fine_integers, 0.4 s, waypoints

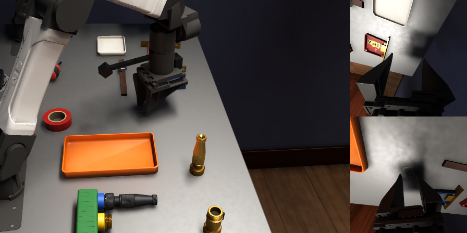R 354 -98 873, 1 0 -100, -36 93 0, 35. L 398 293 962, 0 -2 -100, -6 100 -2, 75. Camera 222 -906 1489, 20 76 -62, 98 -20 7
35422,-9843,87315,-5644,30753,11,3500,39777,29269,96183,-1013,31386,-366,7500

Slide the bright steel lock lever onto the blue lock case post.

35508,-9717,86815,-5649,30727,23,3516,39777,29269,96183,-1013,31386,-366,7500
